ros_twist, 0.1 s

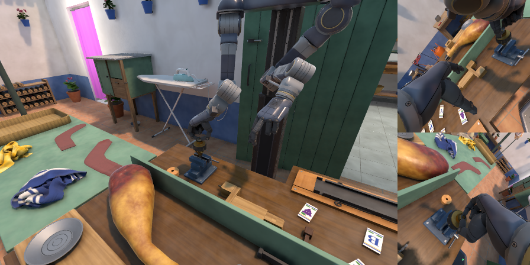R 472 -123 170, 0 1 -100, 29 -96 -1, 4, tips 18 33 106, 18 60 108, 7 44 69, -10 40 61, -21 40 55. L 411 119 234, 0 0 -100, -94 34 0, 96, tips 15 12 123, 24 -105 124, 6 -106 125, -10 -40 66, -21 -39 59. Base. Camera 996 284 555, -70 -55 -46, -60 80 -4

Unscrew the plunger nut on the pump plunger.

right_twist: {linear: {x: 0.004, y: -0.006, z: 0.002}, angular: {x: 0.01, y: 0.02, z: 1.89}}
right_gripper: {position: 0.000}
right_thumb: {thumb_x: 0.000, thumb_y: 0.000, thumb_z: 0.000}
right_index: {index_x: 0.000, index_y: 0.000, index_z: 0.000}
right_middle: {middle_x: 0.000, middle_y: 0.000, middle_z: -0.010}
right_ring: {ring_x: 0.000, ring_y: 0.000, ring_z: 0.000}
right_little: {little_x: -0.004, little_y: 0.001, little_z: -0.013}
left_twist: {linear: {x: 0.000, y: 0.000, z: 0.000}, angular: {x: 0.00, y: 0.00, z: 0.00}}
left_gripper: {position: 0.096}
left_thumb: {thumb_x: 0.000, thumb_y: 0.000, thumb_z: 0.000}
left_index: {index_x: 0.000, index_y: 0.000, index_z: 0.000}
left_middle: {middle_x: 0.000, middle_y: 0.000, middle_z: 0.000}
left_ring: {ring_x: 0.000, ring_y: 0.000, ring_z: 0.000}
left_little: {little_x: 0.000, little_y: 0.000, little_z: 0.000}
cmd_vel: {linear: {x: 0.000, y: 0.000}, angular: {z: 0.00}}
